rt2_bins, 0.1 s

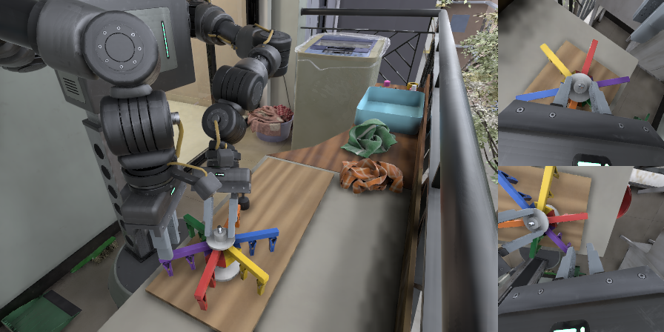R 586 -310 175, 0 0 -100, 53 -85 0, 22. L 585 -199 118, 34 -51 -79, -84 -55 0, 34. Camera 899 -481 525, -54 65 -53, 78 63 -3

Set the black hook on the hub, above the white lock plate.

0 127 133 127 128 128 130 203 126 134 132 128 128 128 177
